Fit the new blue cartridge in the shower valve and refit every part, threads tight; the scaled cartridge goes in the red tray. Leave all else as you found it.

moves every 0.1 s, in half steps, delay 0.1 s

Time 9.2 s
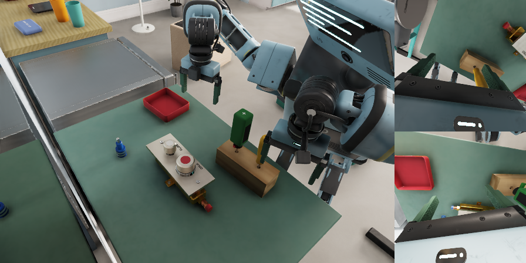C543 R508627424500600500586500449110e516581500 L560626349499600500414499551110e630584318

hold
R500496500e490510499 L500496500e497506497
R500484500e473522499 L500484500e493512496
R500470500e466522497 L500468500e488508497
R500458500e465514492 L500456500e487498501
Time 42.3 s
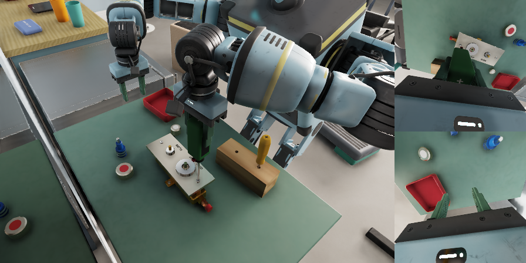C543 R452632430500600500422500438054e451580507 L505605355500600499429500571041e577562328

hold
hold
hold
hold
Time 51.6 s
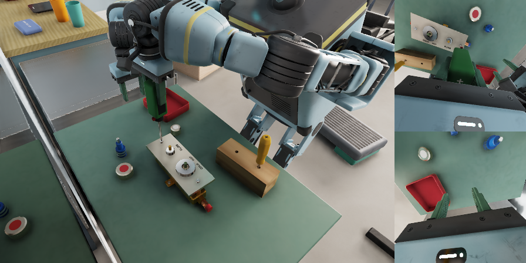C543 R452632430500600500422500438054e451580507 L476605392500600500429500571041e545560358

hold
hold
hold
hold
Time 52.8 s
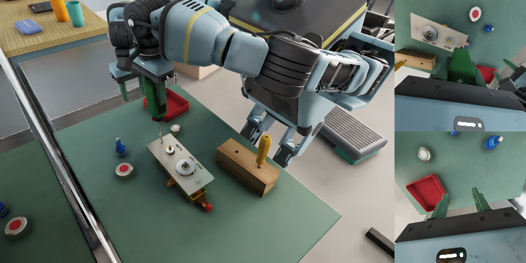C543 R452632430500600500422500438054e451580507 L476605392500600500429500571041e545560358

hold
hold
hold
hold
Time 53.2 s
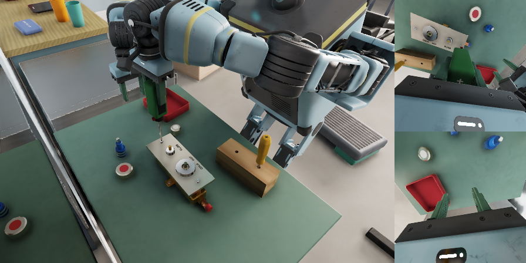C543 R452632430500600500422500438054e451580507 L476605392500600500429500571041e545560358

hold
hold
hold
hold
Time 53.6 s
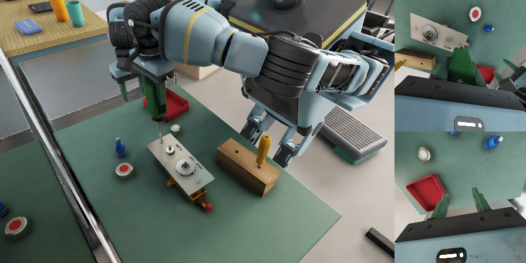C543 R452632430500600500422500438054e451580507 L476605392500600500429500571041e545560358

hold
hold
hold
hold
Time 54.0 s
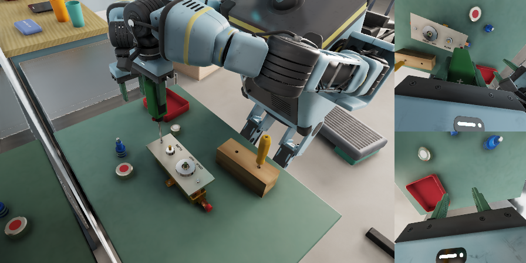C543 R452632430500600500422500438054e451580507 L476605392500600500429500571041e545560358

hold
hold
hold
hold
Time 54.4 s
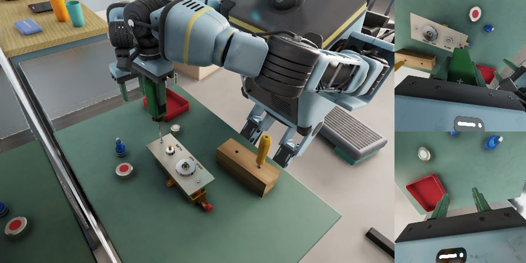C543 R452632430500600500422500438054e451580507 L476605392500600500429500571041e545560358

hold
hold
hold
hold
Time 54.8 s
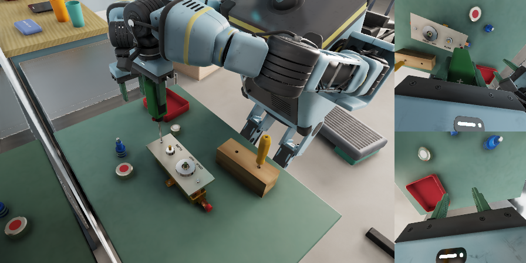C543 R452632430500600500422500438054e451580507 L476605392500600500429500571041e545560358

hold
hold
hold
hold
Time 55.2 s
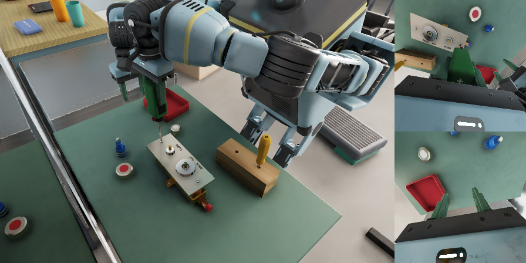C543 R452632430500600500422500438054e451580507 L476605392500600500429500571041e545560358

hold
hold
hold
hold
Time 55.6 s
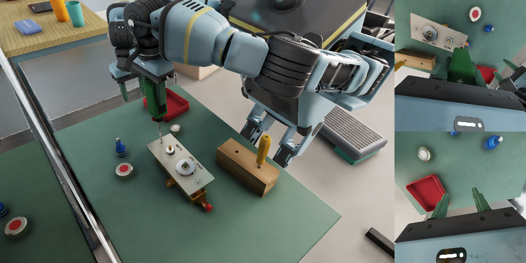C543 R452632430500600500422500438054e451580507 L476605392500600500429500571041e545560358

hold
hold
hold
hold
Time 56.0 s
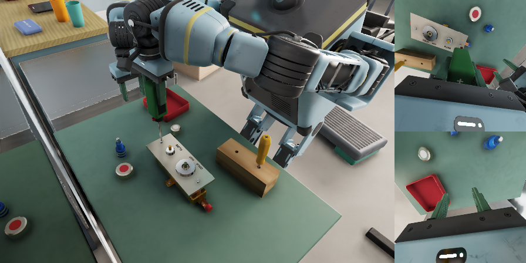C543 R452632430500600500422500438054e451580507 L476605392500600500429500571041e545560358

hold
hold
hold
hold
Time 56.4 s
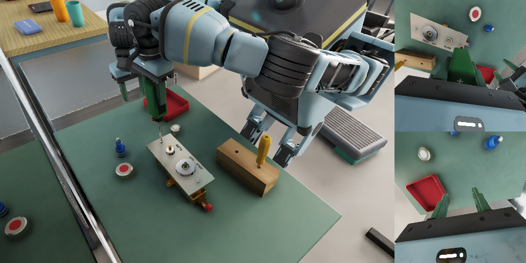C543 R452632430500600500422500438054e451580507 L476605392500600500429500571041e545560358

hold
hold
hold
hold
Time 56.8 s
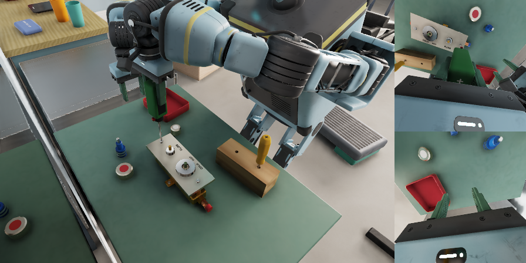C543 R452632430500600500422500438054e451580507 L476605392500600500429500571041e545560358

L498494499
R501502496500500500507 L501474498500498500500
R514500479 L513458483500490500500
R531500457500500500521 L531458463500482500500e535470470
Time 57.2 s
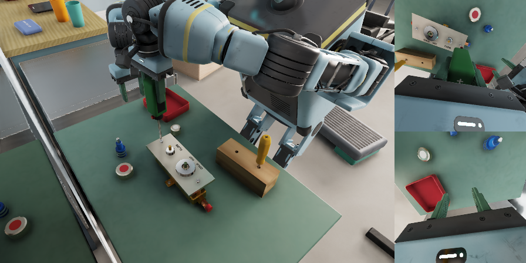C543 R453632428500600500422500438061e451580505 L477601391500600500427501569041e546558358

R548504432e498492431 L550468439500474500500
R559506415500500500513e503488416 L562476420500468500500
R563508409 L568484413500464500500
R563508408500500500514 L568490413500464500500
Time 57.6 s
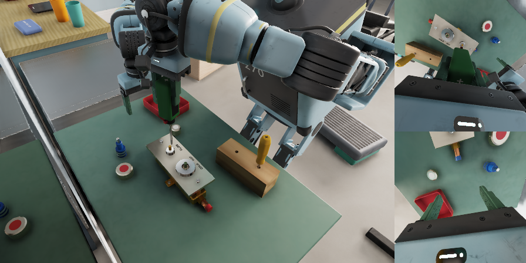C543 R463633414500600500422500438088e451579493 L487596377500600500415500553041e555554348

R565510410 L567496415500466500500
R565510410500500500506 L567496415500466500500
R565514410 L569496415501466498500e580502452
R563516409 L569498415501466498500e582500459
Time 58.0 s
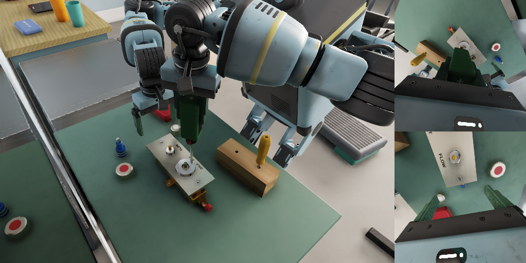C543 R479636391500600501421500438107e458580465 L504595356500600500403500526041e577554331

R562520413 L567500415500466500500e579504464
R557526421 L567500415500466500500
R541534441 L567504415500466500500
R525540463 L567504415498466499500
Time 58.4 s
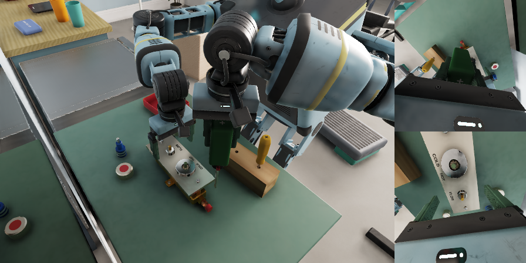C543 R491641374500600501421500438107e468583448 L520595337499600500400499499041e595557324

R510546486 L567502417499466498500e569516482
R501544496 L563502422501466498500e563510489
R500526500 L551502437500474500500
L535502456500482500500
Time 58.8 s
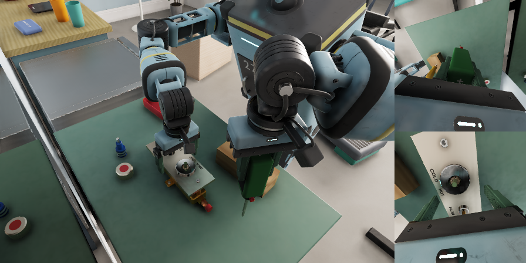C543 R493649372500600501421500438107e470587446 L532596321500600500403500477041e606559321

L517500478500490500500
R498500501 L504500493
hold
R499500502500500500474
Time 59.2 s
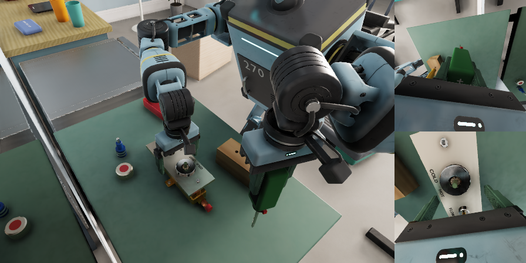C543 R493649373500600500421500438107e470587446 L535597317500600500404500471041e611561321

hold
R500500500
hold
hold
hold
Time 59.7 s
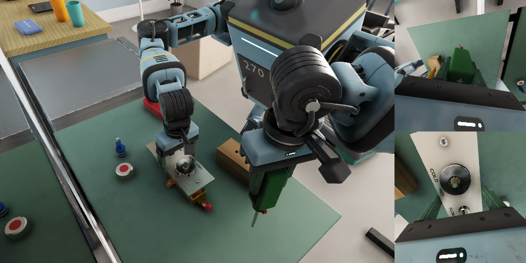C543 R493649373500600500422500438092e470588446 L535597317500600500404500471041e610561321

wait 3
R501500502
hold
hold
R500500500
hold
R500492500
R500484500
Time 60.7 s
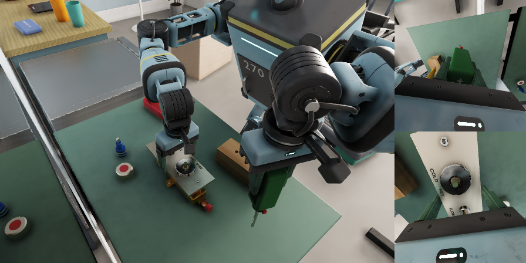C543 R493649373500600500422500438092e470588446 L535597317500600500404500471041e610561321

R500480500
R500478500
R502466501
R499454502
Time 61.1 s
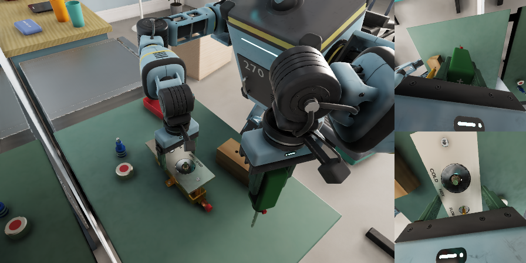C543 R493646373500600500422500438092e469586446 L535597317500600500404500471041e610561321

R496448505
R492448514
R473456536
R454468562e459478565
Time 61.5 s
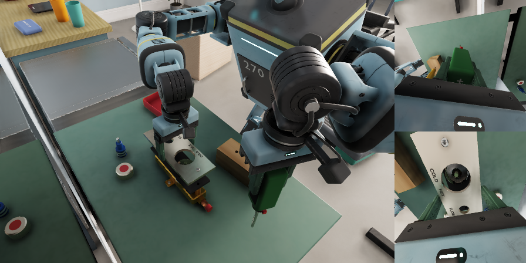C543 R491634375500600500422500438092e467579450 L535597317500600500404500471041e610561321

R443482578e453486578
R439492585e455494587
R438504587e458504590
R439510585e465504594
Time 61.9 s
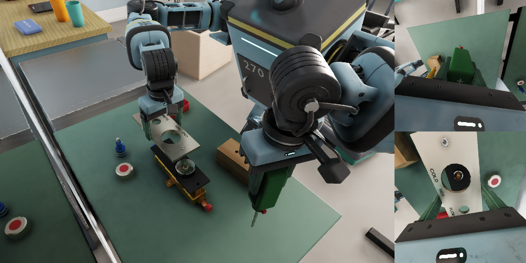C543 R480631390500600500422500438092e459577464 L535597317500600500404500471041e610561321

R441518585
R440520583
R441536583
R443538578
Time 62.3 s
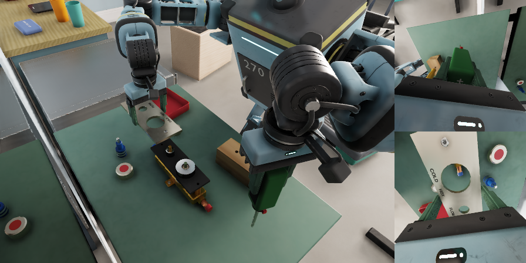C543 R467635408500600500422500438092e452580484 L535597317500600500404500471041e611561321

R449550573
R452560568
R459574557
R469580543e502530538
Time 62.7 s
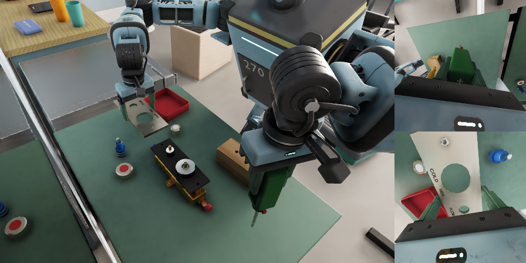C543 R454648426500600500421500438092e451588504 L535597317500600500404500471041e611561321

R483574524e501526517
R493560509e501524502
R499546502e501518496
R500534500
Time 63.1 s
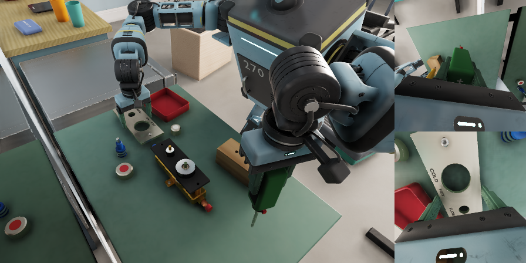C543 R450663430500600500422500438092e451592506 L535597317500600500404500471041e610561321

R499520502
R500510500500500500515
hold
hold
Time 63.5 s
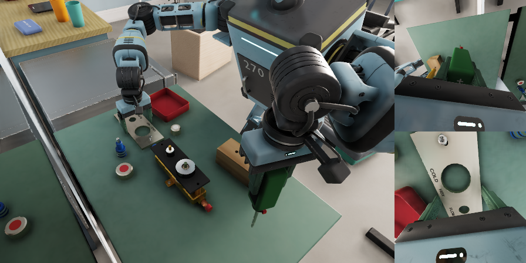C543 R450668430500600500421500438096e451595505 L535597317500600500404500471041e610561321

hold
hold
hold
R502478501
R505454495500500500496
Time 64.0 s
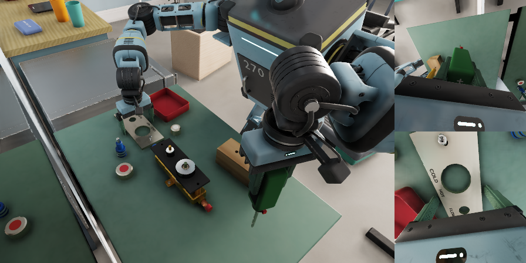C543 R450668430500600500421500438107e451595505 L535597317500600500404500471041e610561321

R517438478
R528434460500500500493
R541436441
R551444429500500500496
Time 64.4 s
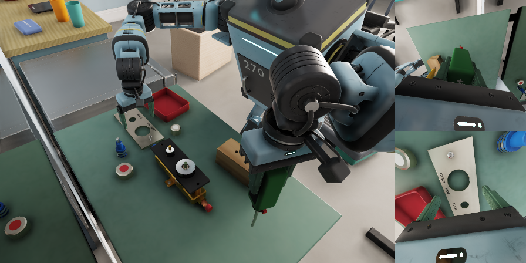C543 R454656426500600500422500438099e451590502 L535597317500600500404500471041e610561321

R557454422e504474418
R559462421500500500496
R558466419
R558468419
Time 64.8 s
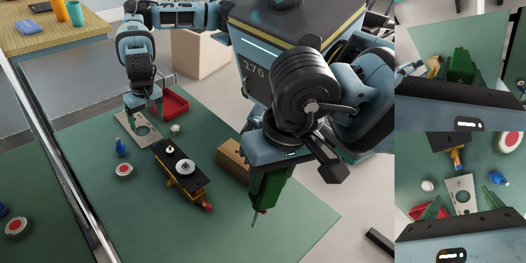C543 R467645407500600500421500438091e453584480 L535597317500600500404500471041e610561321

R560474417
R560480417
R561486415
R560492417498500499497
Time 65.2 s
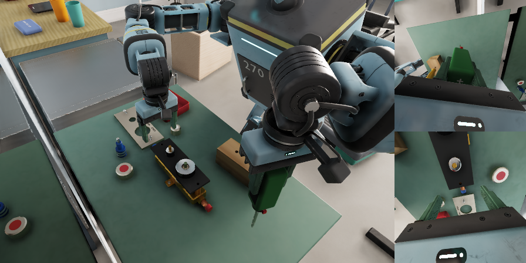C543 R479640391500600501422500438091e458583465 L535597317500600500404500471041e610561321

R556504424e546498424
R547518436
R529536462
R513550485
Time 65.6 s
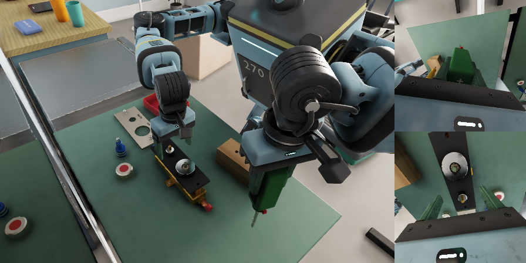C543 R491641375500600500421500438088e468583448 L535597317500600500404500471041e610561321

R501548496
R498540499
R500522500
R500508500
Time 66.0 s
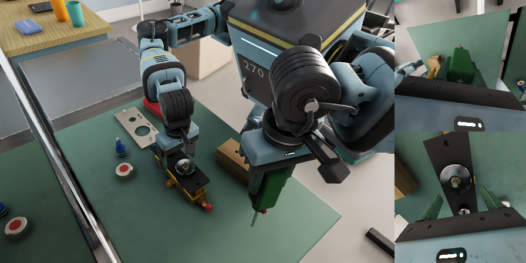C543 R493651373500600500421500438088e469589446 L535597317500600500404500471041e610561321

hold
R499500502500500500479
hold
hold
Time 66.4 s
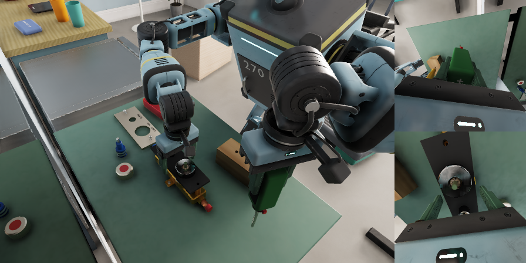C543 R493652373500600500422500438085e469589446 L535597317500600500404500471041e610561321

hold
hold
R500500500500500500493
R500500500500500500504
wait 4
R500476500
R500452500
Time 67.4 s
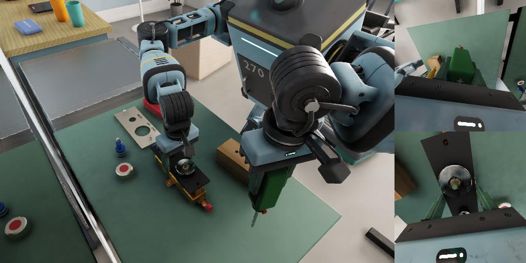C543 R493651373500600500422500438072e469589446 L535597317500600500404500471041e610561321

R500434500
R503428505
R509438521
R517456542
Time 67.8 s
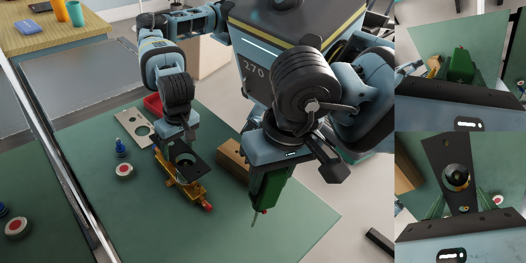C543 R493637374500600499422500438072e469582447 L535597317500600500404500471041e610561321

R527474568
R536484587
R540496596
R540506596e473494553
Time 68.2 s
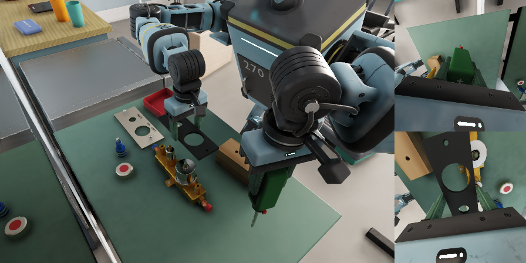C543 R501632392500600499422499438072e461578459 L535597317500600500404500471041e610561321

R538520596e475500551
R538532594
R537546589
R534556580
